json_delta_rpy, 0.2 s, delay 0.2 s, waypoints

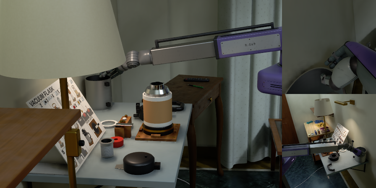R 927 368 150, 63 53 -57, 64 -77 0, 22, tips 15 29 122, 21 66 123, 4 66 123, -13 67 120, -28 69 108. Base. Camera -707 1891 694, 64 -71 -28, -75 -66 -4

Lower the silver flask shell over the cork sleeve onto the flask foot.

{"arm": {"position": {"x": 0.7, "y": -0.1, "z": -2.9}, "thumb": {"thumb_x": 0.0, "thumb_y": 0.1, "thumb_z": 0.0}, "index": {"index_x": 0.0, "index_y": 0.6, "index_z": 0.0}, "middle": {"middle_x": -0.2, "middle_y": 0.3, "middle_z": 0.0}, "ring": {"ring_x": 0.0, "ring_y": -0.1, "ring_z": 0.0}, "little": {"little_x": 0.1, "little_y": 0.4, "little_z": 0.0}}, "base": {"forward": -0.1, "left": -0.1, "turn_left": 0.0}}
